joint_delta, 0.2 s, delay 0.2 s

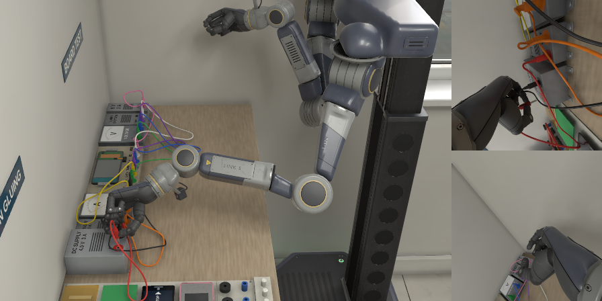R joints -79 40 51 141 -66 -78 71, 435 -195 332, 89 19 -42, 21 -98 0, 10, tips 18 29 107, 18 65 108, 7 43 74, -10 40 66, -21 39 59. L joints 51 43 -62 76 -14 -50 -19, 642 447 97, 28 85 -46, -94 34 5, 0, tips 17 -35 107, 18 -55 109, 6 -45 62, -10 -44 56, -22 -42 51. Torso joints 615. Base. Camera 432 1468 999, -3 -83 -55, -100 3 1

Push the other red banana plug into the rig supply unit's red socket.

Rt500500500i500500500m500500500l500500499 L501464493486382544560501t501491496i502508495m500500500r500500500l500500500 B500500500
